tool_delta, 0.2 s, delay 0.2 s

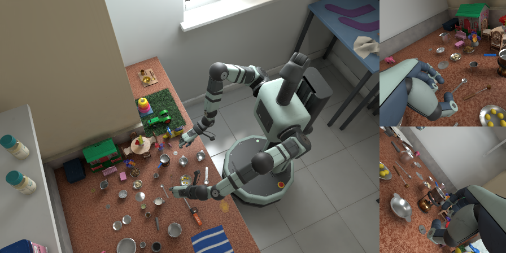R -54 1486 720, -41 87 -27, -72 -49 -49, 13, tips 15 22 91, 14 57 92, 5 36 62, -8 34 55. L -76 1426 477, -11 86 49, 97 0 23, 11, tips 14 -23 90, 15 -56 92, 5 -37 63, -8 -34 56. Base. Camera 1557, -1 87 50, 100 1 0

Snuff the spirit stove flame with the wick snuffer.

R500500500500500500501t500499500i500500500m500500499r500500500 L500500500500500500500t500500500i500500500m500500500r500501499 B502499465
